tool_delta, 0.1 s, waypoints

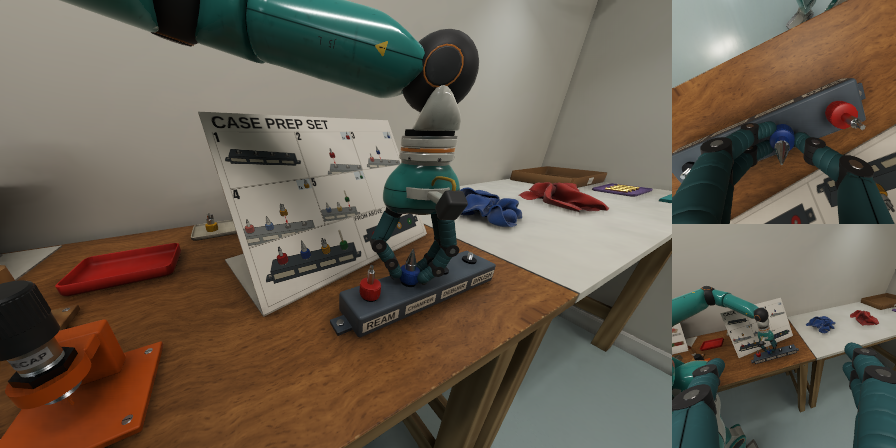R 298 -191 -126, -19 35 92, 98 4 19, 126, tips 0 -75 146, 12 74 147, -12 74 147. L 105 180 271, 0 100 0, -100 0 1, 19, tips 0 19 145, 12 -16 147, -12 -18 147. Head 41 22. Camera 239, 0 38 92, 100 0 0

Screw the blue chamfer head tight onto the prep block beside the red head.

R500500500 L500500499500500441507t500504500i500496500m500496500 E497499
